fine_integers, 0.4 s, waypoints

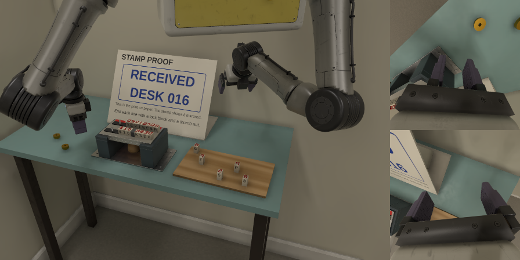R 261 -120 961, 57 0 -82, 0 -100 0, 94. L 278 426 851, 0 -1 -100, 96 26 0, 36. Base. Camera -754 218 1422, 84 -16 -52, -19 -98 0
26147,-12003,96124,-29949,63,-9471,9400,27809,42648,85102,19062,24944,-81,3559,0,0,0

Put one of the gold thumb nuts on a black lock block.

26159,-12022,96109,-29952,65,-9470,9400,30529,49388,78876,12344,28876,24,3559,-8,-4,0
